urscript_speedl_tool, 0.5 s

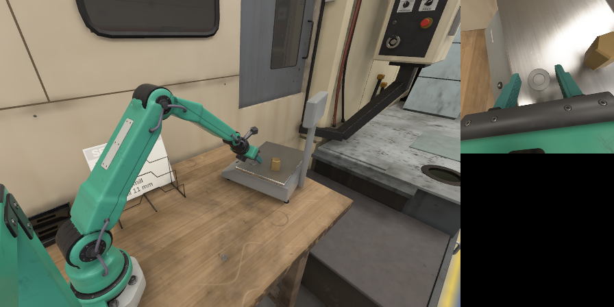R 104 483 825, 45 71 54, 77 0 -64, 59. Camera 613, 0 49 87, 100 0 0

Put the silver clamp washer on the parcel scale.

speedl(in_tool([0.033, 0.000, -0.157, -0.01, 0.01, 0.00]), a=5)
rq_move(117)
